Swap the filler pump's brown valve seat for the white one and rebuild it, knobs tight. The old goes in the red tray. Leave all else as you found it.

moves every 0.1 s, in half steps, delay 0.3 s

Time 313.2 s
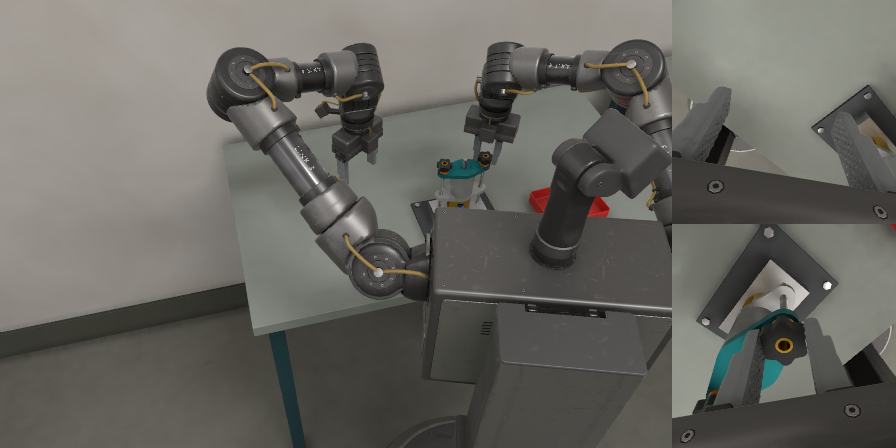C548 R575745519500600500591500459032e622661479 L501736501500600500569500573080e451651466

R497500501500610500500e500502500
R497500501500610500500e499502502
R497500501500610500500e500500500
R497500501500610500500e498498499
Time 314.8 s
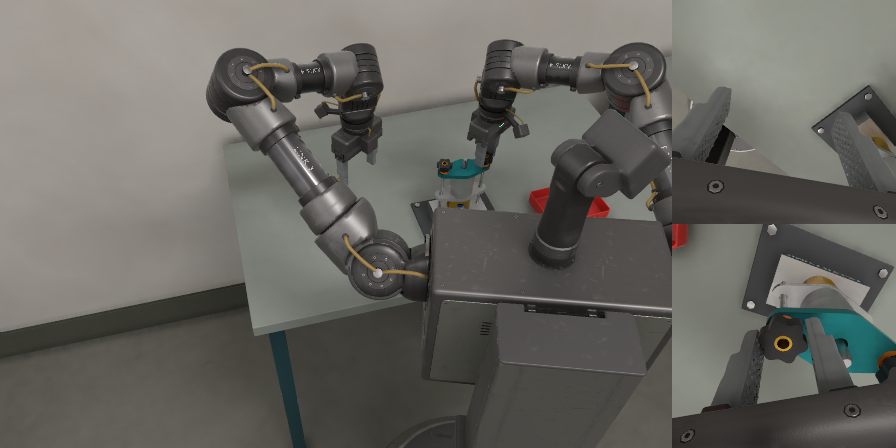C548 R575745519500600500424500435035e623663480 L500736501500600500569500573080e451651466

hold
hold
hold
R499500497500454500500e498484492
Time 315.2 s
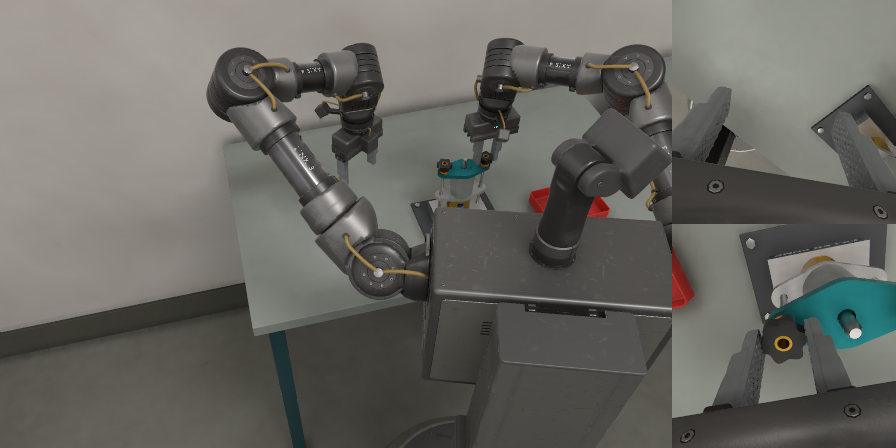C548 R575745519500600500404500473032e623665481 L500736501500600500569500573080e451651466

R499498497500408500500
R501498498500378500500
R500498500500374500500
R500498500501376498500e485468481
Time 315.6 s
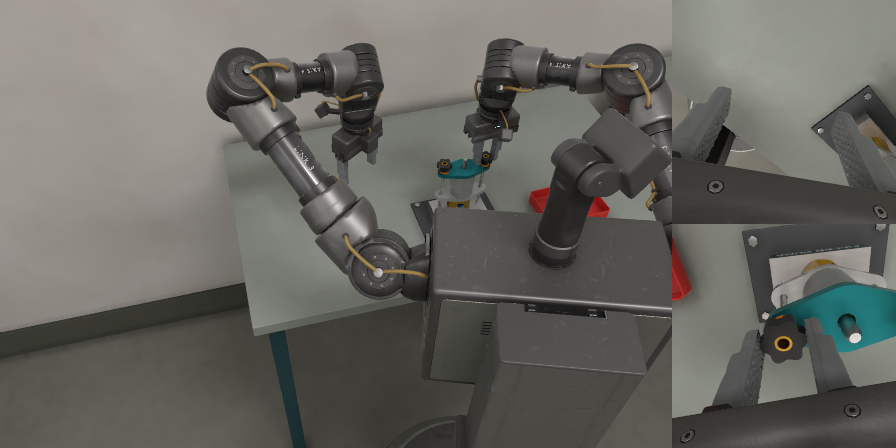C548 R575745519500600500414500449035e623663480 L501736501500600500569500573080e451651466

R500498500501378498500
R500498500500378500500
R500498500500386500500
R502498501500424500500
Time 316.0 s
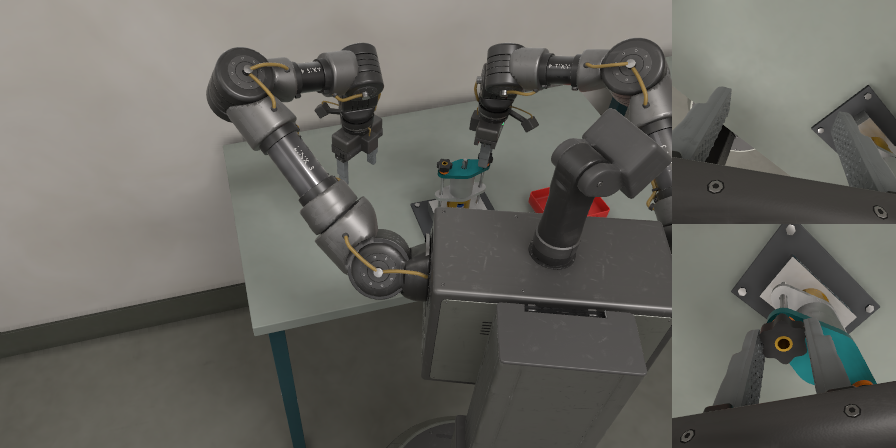C548 R575745519500600500471500404032e621659478 L501736501500600500569500573080e451651466

R502498501500466500500
hold
hold
R502498501500456500500e500500500
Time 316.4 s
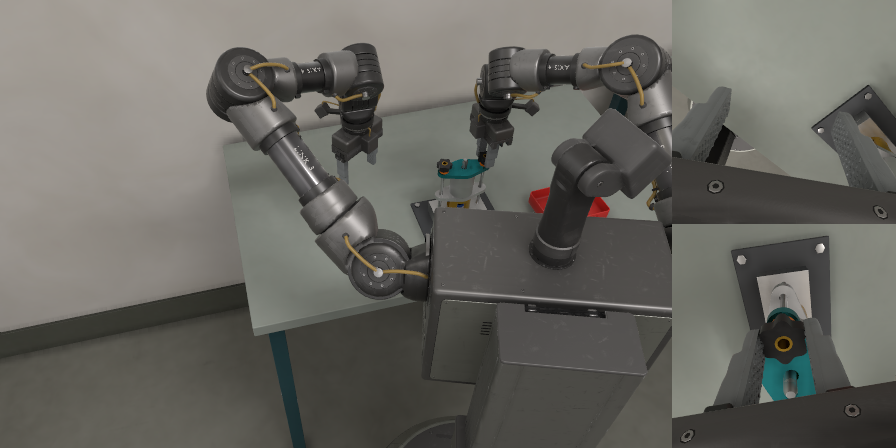C548 R575745519500600500534500406032e619655475 L500736501500600500569500573080e451651466

R502498501500412500500e500500500 L500498500
R501498503500388500500e500500500
R501498503500394500500e500500500 L500498500
R501498503500430500500
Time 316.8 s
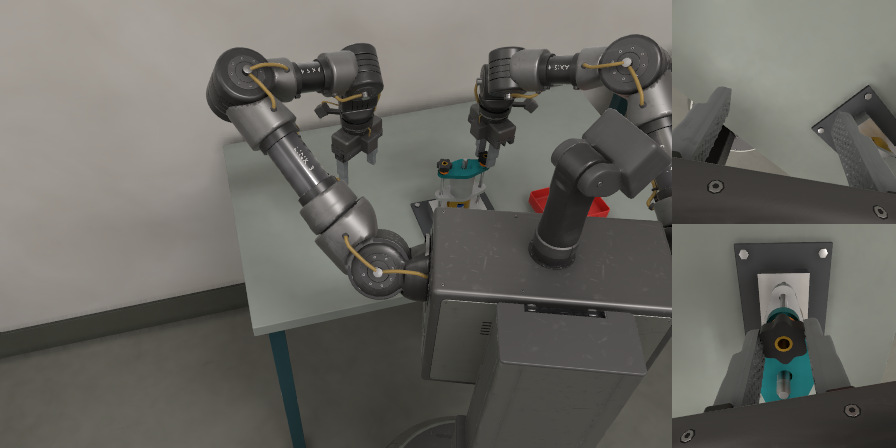C548 R575745519500600500559500420032e619655475 L500736501500600500569500573080e451651466

R499498502500470500514
hold
hold
R500500500500502500500
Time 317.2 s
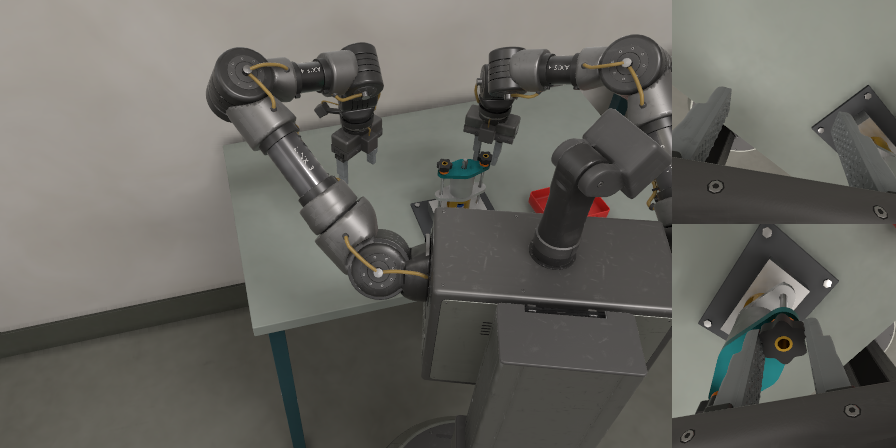C548 R575745519500600500591500459032e619654475 L500736501500600500569500573080e451651466

hold
hold
R502498501 L503500499500500500468
R502486501 L512500502500502500500
R502470501 L528500506500506500500
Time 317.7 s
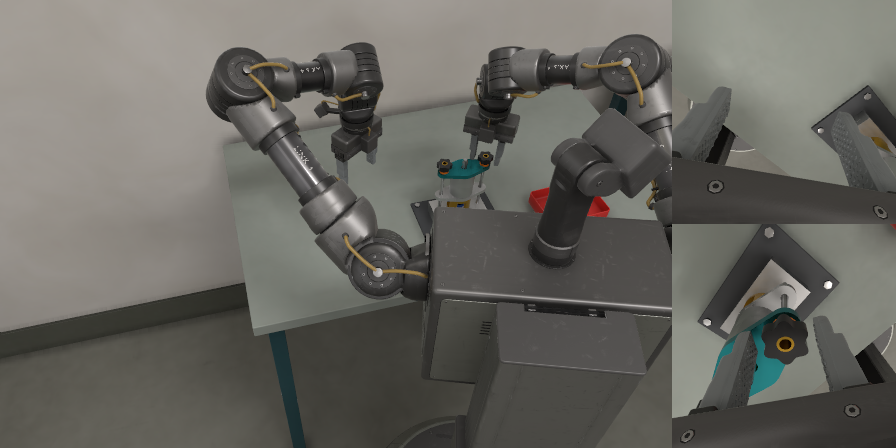C548 R575745519500600500591500459046e619654475 L500736501500600500569500573080e451651466

R504454500 L557502513500514500500
R515448501 L582504517500518500500e571480541
R545456509 L606504523500524500500
R579474518 L617504527500526500500
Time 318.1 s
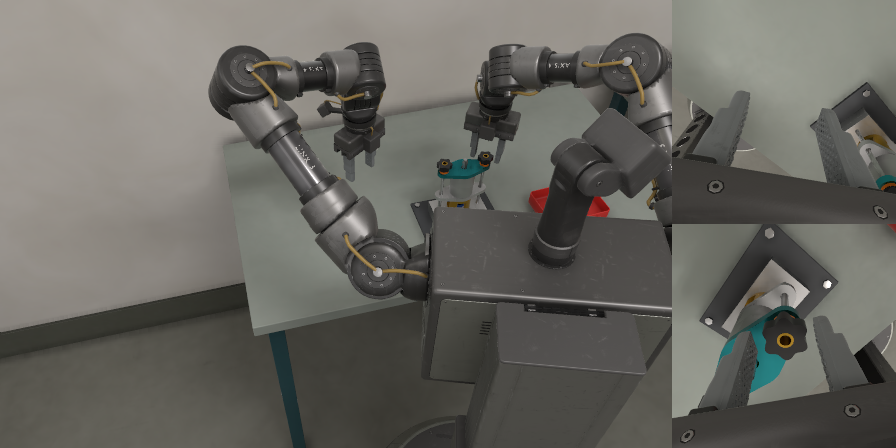C548 R575742519500600500591500458046e619653474 L503736502500600500570500571047e453651468

R607490524 L625504529500528500500
R623502528 L625506529500528500500
R628506528e589506507 L614506525501526498500
R624508526e589518512 L596504520501522498500
